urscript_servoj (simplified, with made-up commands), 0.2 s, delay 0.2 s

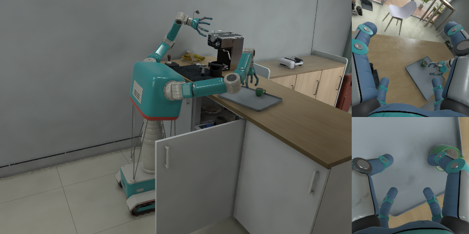R joints 99 59 -53 78 88 -108 94, 583 -280 949, 19 0 -98, 59 -80 12, 69, tips 0 -41 123, 41 0 123, 0 41 123, -40 0 123. L joints 108 66 -27 107 -104 81 28, 490 164 1246, 84 -48 -25, 10 -31 95, 120, tips 0 67 123, 66 0 123, 0 -66 123, -67 0 123. Torso joints 229. Base. Camera -653 -1857 1618, 37 82 -43, 92 -40 3
right: servoj([1.7353, 1.0251, -0.9230, 1.3619, 1.5416, -1.8790, 1.6439])
right: rq_move(116)
right: set_thumb([0.000, -0.041, 0.123])
right: set_index([0.041, 0.000, 0.123])
right: set_middle([0.000, 0.041, 0.123])
right: set_ring([-0.040, 0.000, 0.123])
left: servoj([1.8924, 1.1478, -0.4633, 1.8613, -1.8194, 1.4175, 0.4953])
left: rq_move(13)
left: set_thumb([0.000, 0.067, 0.123])
left: set_index([0.066, 0.000, 0.123])
left: set_middle([0.000, -0.066, 0.123])
left: set_ring([-0.067, 0.000, 0.123])
set_torso([0.229])
set_base([0.000, 0.000, 0.0000])

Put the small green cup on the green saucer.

right: servoj([1.7348, 1.0265, -0.9223, 1.3644, 1.5420, -1.8786, 1.6450])
right: set_index([0.042, 0.000, 0.123])
right: set_ring([-0.041, 0.000, 0.123])
left: servoj([1.8930, 1.1481, -0.4630, 1.8622, -1.8194, 1.4180, 0.4962])
left: set_index([0.067, 0.000, 0.123])
left: set_middle([0.000, -0.067, 0.123])
left: set_ring([-0.066, 0.000, 0.123])
set_base([0.073, 0.000, -0.0139])
